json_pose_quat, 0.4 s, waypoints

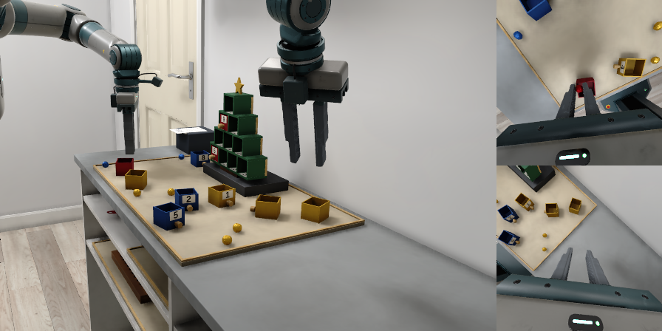R 562 -438 208, 31 22 -93, 58 -82 0, 34. L 455 247 78, 1 1 -100, -36 -93 -1, 18. Base. Camera 85 -1043 395, 49 83 -26, 86 -50 3
{"right": {"position": [0.562, -0.438, 0.208], "rotation": [0.058, -0.936, -0.296, -0.182], "gripper": 0.034}, "left": {"position": [0.455, 0.247, 0.078], "rotation": [0.004, -0.983, 0.184, -0.006], "gripper": 0.018}, "base": [0.000, 0.000, 0.000]}

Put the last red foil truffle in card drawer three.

{"right": {"position": [0.562, -0.438, 0.207]}, "left": {"position": [0.434, 0.236, 0.073], "rotation": [0.002, -0.983, 0.185, -0.002], "gripper": 0.016}}
